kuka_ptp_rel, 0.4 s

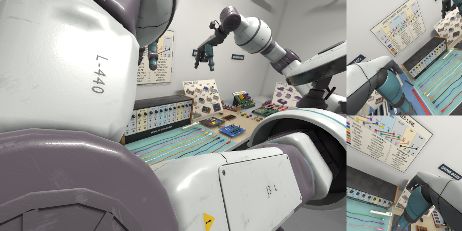R joints 155 24 -77 98 84 -100 72, 694 47 399, 0 0 -100, 100 0 0, 83, tips 21 -14 152, 22 126 154, 8 54 93. L joints 79 104 9 116 109 -98 27, 440 482 424, 0 0 -100, -100 0 0, 83, tips 21 14 152, 22 -126 154, 8 -54 93. Torso joints 281. Base. Camera -26 640 450, 80 -47 -36, -48 -87 7

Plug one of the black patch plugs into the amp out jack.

R: PTP_REL {A1 -0.10, A2 0.22, A3 0.02, A4 0.04, A5 -0.01, A6 0.09, A7 -0.13}
R: GRIP(83.3)
L: PTP_REL {A1 -0.77, A2 0.48, A3 0.41, A4 0.05, A5 0.24, A6 0.49, A7 0.06}
L: GRIP(83.7)
SET_base({forward -44.3, left 51.3, turn_left 3.31})
